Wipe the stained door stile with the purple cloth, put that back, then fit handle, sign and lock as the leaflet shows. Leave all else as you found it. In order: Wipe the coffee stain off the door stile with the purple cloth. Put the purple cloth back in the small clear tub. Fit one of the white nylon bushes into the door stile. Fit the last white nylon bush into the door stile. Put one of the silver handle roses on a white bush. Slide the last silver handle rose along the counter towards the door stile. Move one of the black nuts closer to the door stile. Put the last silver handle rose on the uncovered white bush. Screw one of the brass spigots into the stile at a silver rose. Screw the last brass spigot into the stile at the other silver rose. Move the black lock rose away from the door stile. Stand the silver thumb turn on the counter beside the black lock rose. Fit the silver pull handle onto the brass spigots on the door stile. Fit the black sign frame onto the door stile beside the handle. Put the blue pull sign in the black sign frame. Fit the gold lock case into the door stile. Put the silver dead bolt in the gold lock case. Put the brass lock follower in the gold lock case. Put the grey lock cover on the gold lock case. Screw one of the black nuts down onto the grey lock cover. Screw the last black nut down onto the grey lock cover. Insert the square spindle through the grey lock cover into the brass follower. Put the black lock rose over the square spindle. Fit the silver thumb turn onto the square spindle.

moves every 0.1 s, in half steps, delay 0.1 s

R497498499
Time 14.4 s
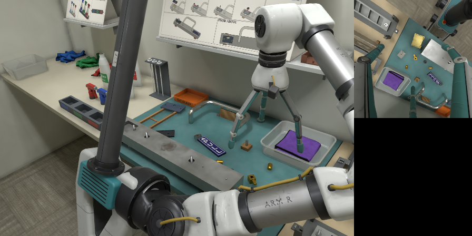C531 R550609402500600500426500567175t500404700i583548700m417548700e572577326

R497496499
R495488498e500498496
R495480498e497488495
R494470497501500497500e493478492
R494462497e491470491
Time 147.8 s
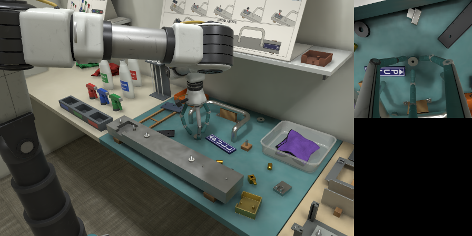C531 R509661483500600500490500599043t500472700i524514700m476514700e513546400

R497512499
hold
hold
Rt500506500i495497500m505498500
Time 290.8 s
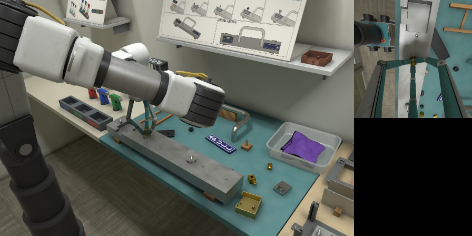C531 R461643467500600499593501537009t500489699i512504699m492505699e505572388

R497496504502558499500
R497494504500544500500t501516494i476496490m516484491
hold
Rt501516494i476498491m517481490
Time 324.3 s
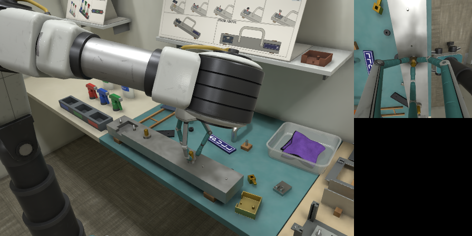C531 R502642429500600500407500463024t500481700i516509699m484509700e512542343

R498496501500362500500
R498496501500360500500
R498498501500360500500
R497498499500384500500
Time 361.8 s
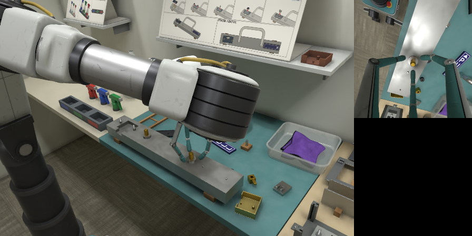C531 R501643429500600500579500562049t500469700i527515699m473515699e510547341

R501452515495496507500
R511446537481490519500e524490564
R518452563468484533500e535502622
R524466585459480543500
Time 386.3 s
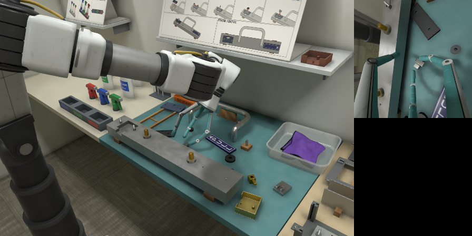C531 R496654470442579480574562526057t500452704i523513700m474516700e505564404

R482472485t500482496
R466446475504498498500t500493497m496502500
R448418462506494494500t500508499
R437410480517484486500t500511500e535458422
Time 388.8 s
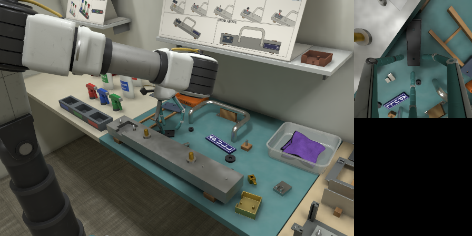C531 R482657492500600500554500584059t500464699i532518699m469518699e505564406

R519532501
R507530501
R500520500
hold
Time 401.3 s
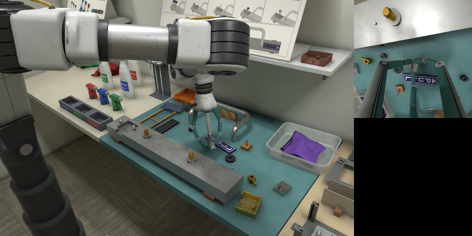C531 R519653452501599488488512599024t500491700i509504701m469519700e517540383

R597494427572498536500
R599496428572500536500
R600498429571500534500
R600500432568500533500
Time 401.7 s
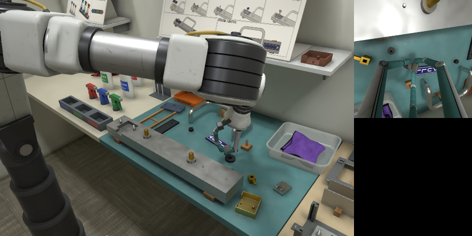C531 R534653443479594527490470595024t500491700i509504701m469519700e515539352

R594502438567500532500
R578510451560500527500
R558522464550500521500
R531526478534498513500
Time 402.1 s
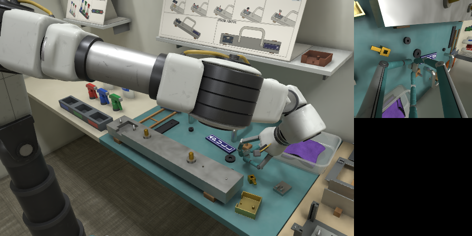C531 R550654434463571560499436576024t500491700i509504701m468519700e512549349

R512524489
R500514496508500502500
R496506497
hold
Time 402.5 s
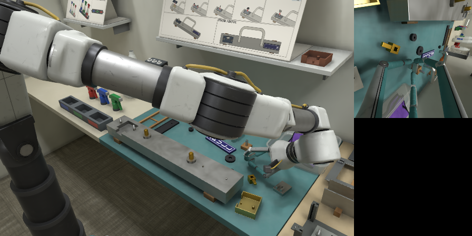C531 R552657433461565565501429571024t500491700i509504701m468519700e512555353

hold
hold
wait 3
R494494501
hold
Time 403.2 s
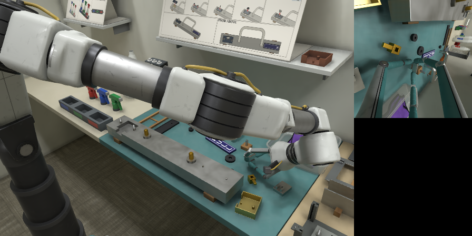C531 R551657433461565565501429571024t500491700i509504701m468519700e512555353

hold
hold
R497502499
R497510499
R496516500e495530523
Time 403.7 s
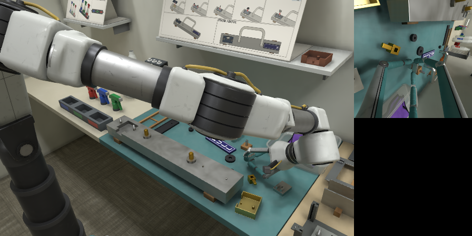C531 R551657433461565565501429571024t500491700i509504701m468519700e512555353

R496516500e494532522
R496510500
hold
hold
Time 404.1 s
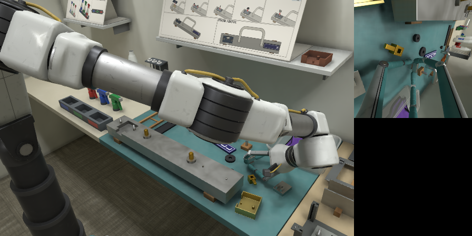C531 R551660433461565565501429571024t500491700i509504701m469519700e511559355

hold
R496496500t500496500i505503500m493504500
Ri504502499m492504500
Rm492505501
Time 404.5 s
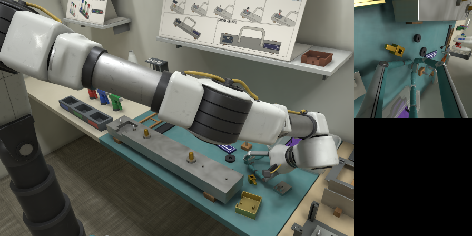C531 R551661433461565565501429571026t500490700i510505701m468519700e511559355

Rt500499500i502501500m496502500
Rm500500499
Ri500501500m501499499
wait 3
R496482500
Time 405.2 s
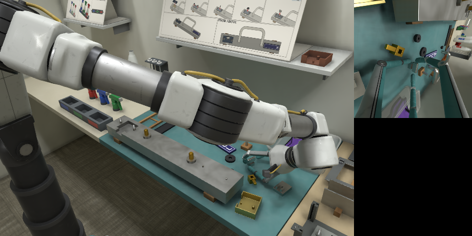C531 R551661433461565565501429571036t500487700i513507700m461523700e511559355

R496468500
R497456499
R497456499
R496468500
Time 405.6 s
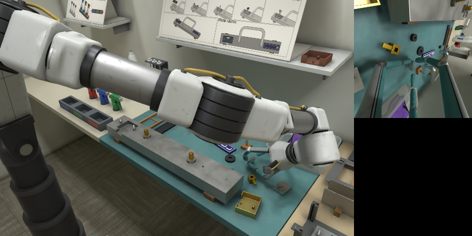C531 R551656433461565565501429571036t500487700i513507700m461523700e511556352

hold
R496490500
hold
hold
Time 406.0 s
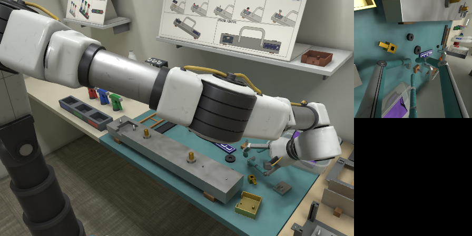C531 R551654433461565565501429571036t500487700i513507700m461523700e511554350

hold
R496476500t500486500i510506500m516491500
R495454503501498497500t500482500i514508500m512493500
R495430516502492487500
R492420536505484472500
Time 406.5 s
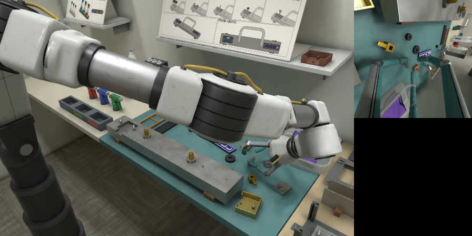C531 R551650433461565565500429571045t500472700i524513700m473516700e511551347

R488438561507472455500
R485462581510462440500
R483482594508454432500e508486514
R483488598508450427500
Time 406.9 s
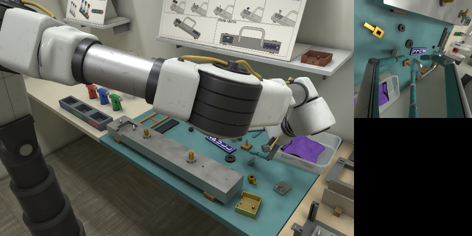C531 R550641443468571562471430565049t500469700i527515700m473516700e511546344

R484490600506448428500
R481492599505448429500
R483494598501448431500
R483494598498446430500
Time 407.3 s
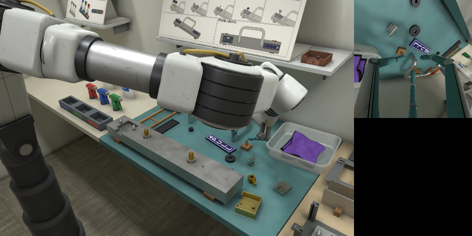C531 R549641456479579558433445551049t500469700i527515700m473516700e513546348

R482492601497444431500
R482494601493442433500
R484494600491442434500e512508576
R483496598488442436500
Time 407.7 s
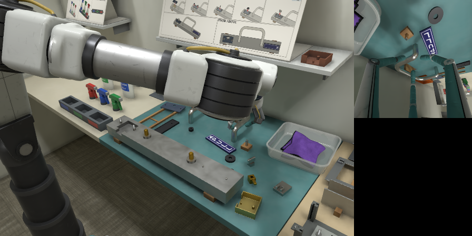C531 R548641472493585552406478525049t500469700i527515700m473516700e514547357

R483494598486442437500
R481494599483440439500
R483496598480440438500
R484496600476440440500
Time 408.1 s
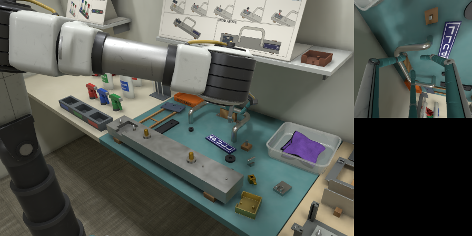C531 R546641490510589544402517487049t500469700i527515700m473516700e516549375

R484496600475440441500
R483496598472440445500
R485500586473446451500
R487504568476456461500
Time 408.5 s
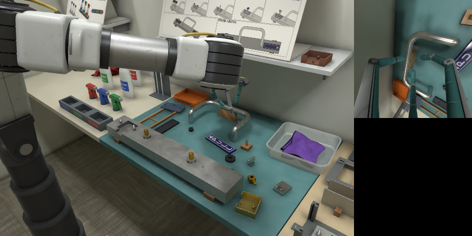C531 R545641504523590538419540456049t500469700i527515700m473516700e514549390

R492508543486472474500
R495512523492486486500
R497510506
R496506502
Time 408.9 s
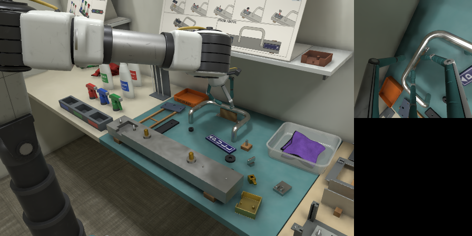C531 R545643513532588534438547436049t500469700i527515700m473516700e511550402

hold
hold
hold
hold
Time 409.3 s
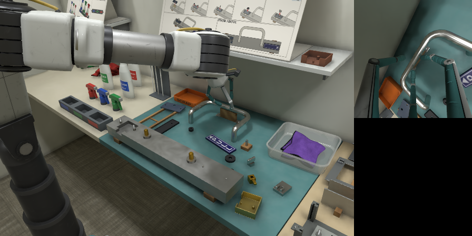C531 R545644513532588534439547436049t500469700i527515700m473516700e511550402

hold
R497498499
hold
R499498498
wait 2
R495514498
R495530498
R496540502
R501534506
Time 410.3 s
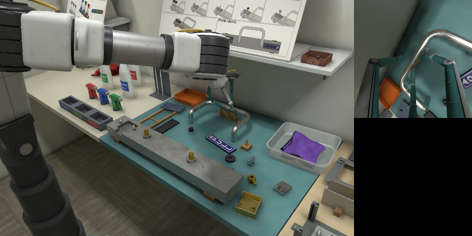C531 R545647513532588534438547436049t500469700i527515700m473516700e510552403

R503522505
hold
hold
hold
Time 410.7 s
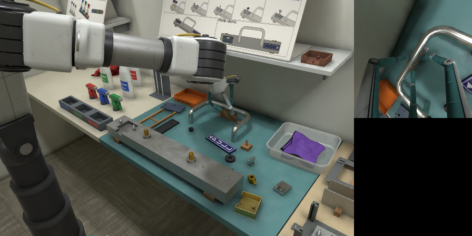C531 R545651514532588534438547436049t500469700i527515700m473516700e509554404

hold
Rt500506500i494497500m505497500
Rt500511500i489494500m510494500
Rt500512500i489494500m511493500
Rt500512500i489494500m511493500
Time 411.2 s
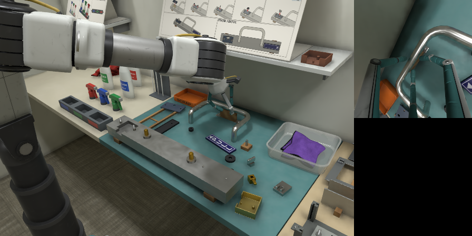C531 R545651514532588534439547436032t500477700i519511700m480512700e509554404

Rt500507498i492495497m507495497
Rt500521491i476484488m523485488
Rt500534484i463475478m537476478
Rt500538483i461474476m539475477
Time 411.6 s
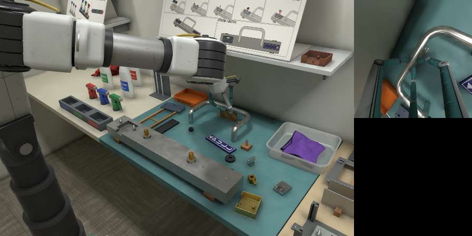C531 R545651514532588534439547437019t500479700i510509698m489509698e509554404

Ri468476479m532476480
hold
Rt500536484
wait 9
R495490498
R495482498e504488500
R495472498
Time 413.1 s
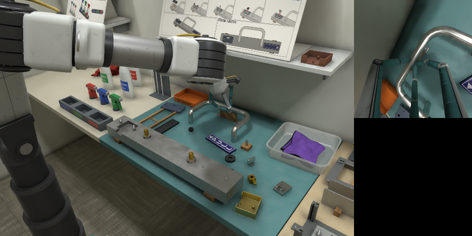C531 R545651514532588534438547436013t500481698i504509696m496509695e509554404

R495466496
R495464496
R495464496
R490460494
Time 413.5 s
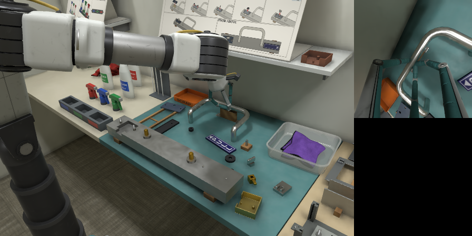C531 R545647513532588534439547437013t500483697i504510696m496510695e511551403

R481454485498500501500
R469440472496500502500
R455424454493500504500
R438422440492500507500
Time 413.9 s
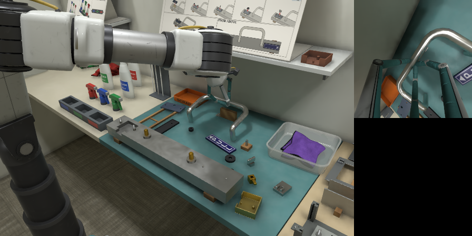C531 R542639510532589534438546436014t500484697i503511696m496511696e513546397

R424432428491500509500
R417446418491500509500
R411458412490500510500e514472438
R410466410489500508500e511474437
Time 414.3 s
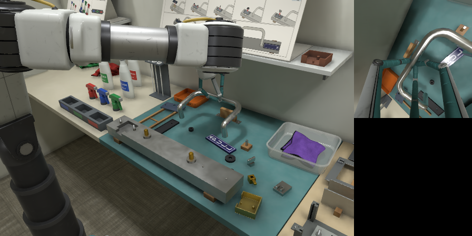C531 R532630500529591530437542435014t500484696i503511696m496511696e516542389

R407470409489500508500e509476441
R407472409490500510500e506480440
R408470411490500510500e504484441
R413472415490500510500e503484446
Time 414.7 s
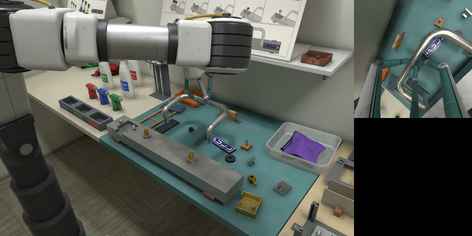C531 R516625483525594526435535433014t500484696i503511696m496511696e518538377

R421476422490500507500e501486456
R438482440492500507500
R457492459494500506500
R475498479
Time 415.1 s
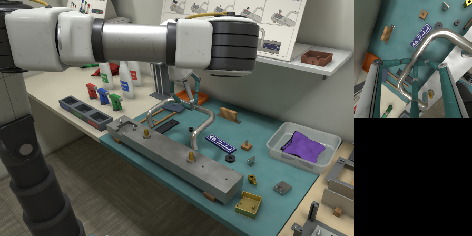C531 R504622471521595522434530431014t500484696i503511696m496511696e518536371

hold
R494500497
hold
R497496499498500501500
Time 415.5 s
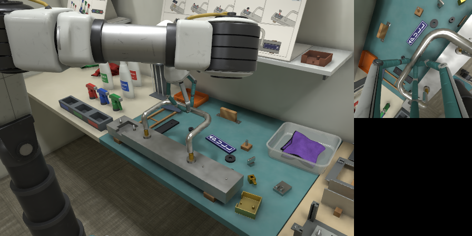C531 R502622469520596521433529431014t500484696i503511696m496511696e518536370

hold
hold
R496496500
hold
hold
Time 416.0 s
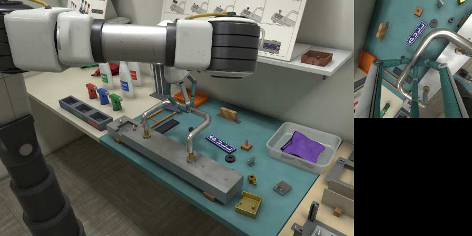C531 R502623469520596520433528431014t500484696i503511696m496511696e518536370

hold
R498496501499500503500
R498498501497498504500
R501500502496498505500
R499500503496498505500
R499502503495498507500
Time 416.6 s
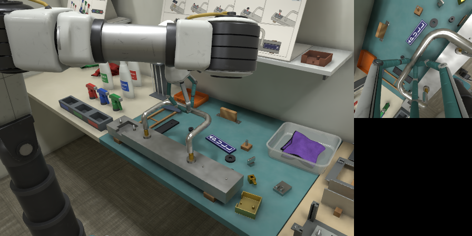C531 R502623469518596520433527430014t500484696i503511696m496511696e518536371

R499502503
R501502502497498506500
R499502503496498505500
R499506503496498505500
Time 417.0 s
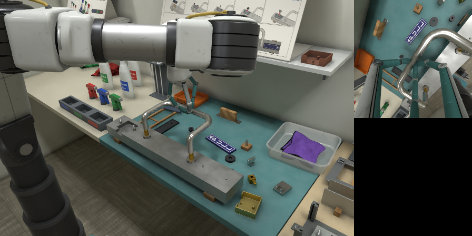C531 R502624470515597518433523429014t500484696i503511696m496511696e518536372

R499512503
R498520501
R497522499
R496522497
